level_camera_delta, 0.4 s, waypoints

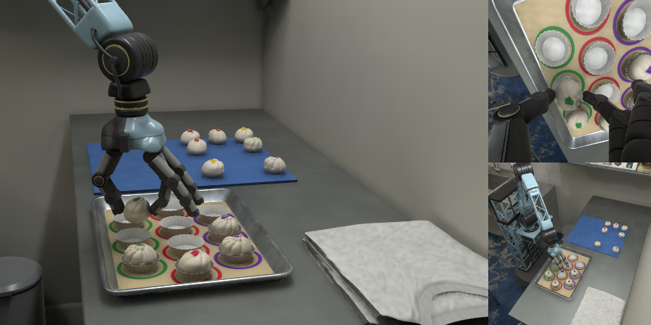R -189 442 1123, 3 100 0, 100 -3 -8, 46, tips 0 -37 176, 30 111 168, 0 32 178, -30 111 167. Base. Camera 523, 1 30 95, 100 -3 0

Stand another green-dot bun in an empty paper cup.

R497535488500500500485t500503499i500500500m500496499r500501500 B500500500
